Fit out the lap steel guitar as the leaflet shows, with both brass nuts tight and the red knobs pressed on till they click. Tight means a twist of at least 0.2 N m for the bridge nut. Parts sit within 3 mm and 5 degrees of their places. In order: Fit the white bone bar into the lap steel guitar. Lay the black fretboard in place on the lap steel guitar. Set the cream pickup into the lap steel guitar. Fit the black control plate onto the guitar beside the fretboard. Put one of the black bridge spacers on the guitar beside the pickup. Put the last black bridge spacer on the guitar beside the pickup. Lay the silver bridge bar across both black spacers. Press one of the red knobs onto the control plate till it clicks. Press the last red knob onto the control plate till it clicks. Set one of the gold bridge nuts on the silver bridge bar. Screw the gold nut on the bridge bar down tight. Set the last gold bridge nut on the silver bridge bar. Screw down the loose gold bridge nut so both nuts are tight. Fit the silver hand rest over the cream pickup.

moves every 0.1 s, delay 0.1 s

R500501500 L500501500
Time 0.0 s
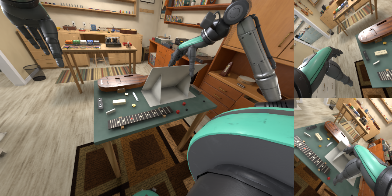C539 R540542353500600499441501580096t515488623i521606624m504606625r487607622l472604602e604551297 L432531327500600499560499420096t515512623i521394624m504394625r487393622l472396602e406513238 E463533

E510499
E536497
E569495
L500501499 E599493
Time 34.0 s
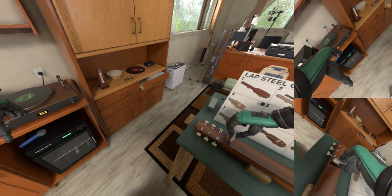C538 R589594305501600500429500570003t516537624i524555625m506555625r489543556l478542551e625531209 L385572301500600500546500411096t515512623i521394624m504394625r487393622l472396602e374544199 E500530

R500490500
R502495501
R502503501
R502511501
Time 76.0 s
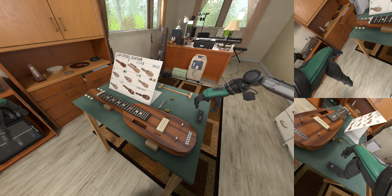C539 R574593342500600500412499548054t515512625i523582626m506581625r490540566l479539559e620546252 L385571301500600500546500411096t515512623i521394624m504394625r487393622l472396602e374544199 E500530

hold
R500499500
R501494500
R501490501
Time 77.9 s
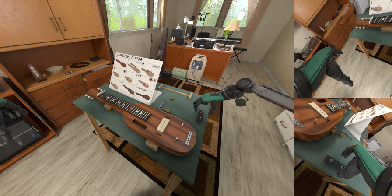C539 R578604347500600501413500549054t515512625i523582626m506581625r490540566l479540559e617550256 L385571301500600500546500411096t515512623i521394624m504394625r487393622l472396602e374544199 E500530

R500501500
R500503500
R499505500
R499505500
R500506500499501500500
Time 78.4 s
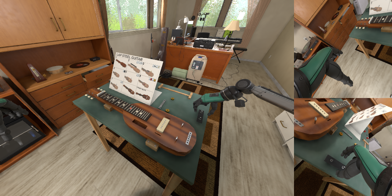C539 R578606348500600501413500549054t515512625i523582626m506581625r490540566l479539559e617550256 L385571301500600500546500411096t515512623i521394624m504394625r487393622l472396602e374544199 E500530

R500506499
R500505499500500500500
R500505500
R500506500
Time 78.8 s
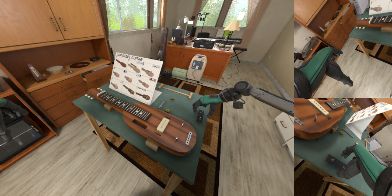C539 R578609347500600500413500550054t515512625i523582626m506581625r490540566l479540559e617551256 L385571301500600500546500411096t515512623i521394624m504394625r487393622l472396602e374544199 E500530

R500506500
R500505500
R500505500
R500505500
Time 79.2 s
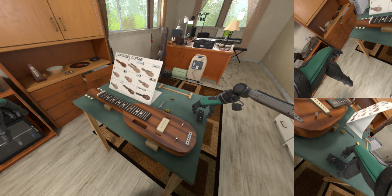C539 R578612347500600500413500550054t515512625i523582626m506581625r490540566l479540559e616552256 L385571301500600500546500411096t515512623i521394624m504394625r487393622l472396602e374544199 E500530

R500505500
R500506500
R500506500
R500505500
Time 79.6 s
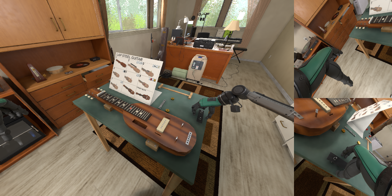C539 R578614347500600500413500550054t515512625i523582626m506581625r490540566l479539559e616553256 L385571301500600500546500411096t515512623i521394624m504394625r487393622l472396602e374544199 E500530

R500503500
R500503499
R500503499
R500500500
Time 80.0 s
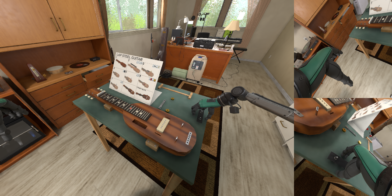C539 R578615348500600500413500550054t515512625i523582626m506581625r490540566l479539559e616553257 L385571301500600500546500411096t515512623i521394624m504394625r487393622l472396602e374544199 E500530

Ri501499500
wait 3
Rt499500499i500500499
R500499499t499503500i500497500m500497500
R501496499t500505500i500495500m500495500
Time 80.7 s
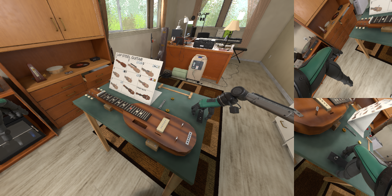C539 R578615347500600500413500550053t515513624i524580625m506581625r490540566l479540559e616553256 L385571301500600500546500411096t515512623i521394624m504394625r487393622l472396602e374544199 E500530

R501493499t500505500m500495500
R501494499t500504500i499495500m500495500
Rt500504500i500495500m500495500
Rt500504500i500495500m500495500
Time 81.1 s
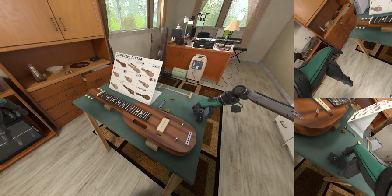C539 R578613347500600501413500550041t515518624i524574625m506574625r490540566l479540559e617553256 L385571301500600500546500411096t515512623i521394624m504394625r487393622l472396602e374544199 E500530

Rt500504500i500495500m500495500
Rt500504500i500495500m500495500
Rt500504500i500495500m500495500
Rt500505500i500495500m500495500
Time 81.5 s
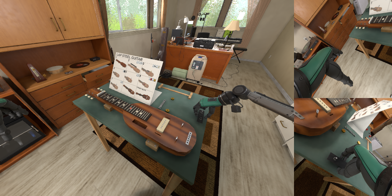C539 R578613347500600500413500550029t515523625i524567626m506567625r490540566l479540559e617553256 L385571301500600500546500411096t515512623i521394624m504394625r487393622l472396602e374544199 E500530

Rt500505500i500494500m500495500
Rt500502500i500499500m500499500
Rt500507499i499497499m500498499r500500499
Rt501512497i499496498m500496498r500500497l500500497
Rt501514496i499494498m500494497
